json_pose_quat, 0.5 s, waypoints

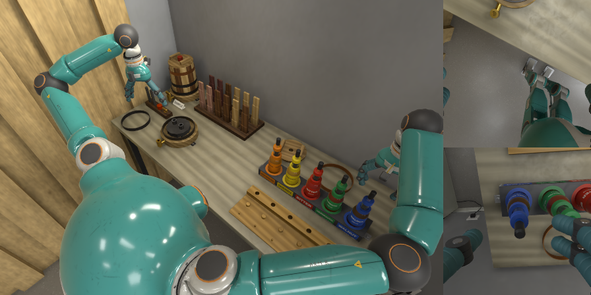R 544 -377 1103, 1 0 -100, 1 100 0, 65, tips 0 -42 145, 12 40 146, -12 41 146. L 306 399 1173, 0 0 -100, 42 -91 1, 126, tips 0 75 145, 12 -74 147, -12 -74 147. Base. Camera -46 -370 1726, 47 51 -72, 70 -72 -5
{"right": {"position": [0.544, -0.377, 1.103], "rotation": [0.003, 0.004, 1.000, 0.002], "gripper": 0.065, "thumb": [0.000, -0.042, 0.145], "index": [0.012, 0.040, 0.146], "middle": [-0.012, 0.041, 0.146]}, "left": {"position": [0.306, 0.399, 1.173], "rotation": [0.003, 0.977, 0.215, 0.000], "gripper": 0.126, "thumb": [0.000, 0.075, 0.145], "index": [0.012, -0.074, 0.147], "middle": [-0.012, -0.074, 0.147]}, "base": [0.000, 0.000, 0.000]}

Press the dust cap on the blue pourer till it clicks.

{"right": {"position": [0.460, -0.377, 1.109], "rotation": [0.000, 0.004, 1.000, 0.003], "gripper": 0.066, "thumb": [0.000, -0.042, 0.146], "index": [0.012, 0.041, 0.147]}, "left": {"position": [0.306, 0.398, 1.172], "rotation": [0.002, 0.977, 0.215, 0.000]}, "base": [0.001, 0.000, 0.000]}
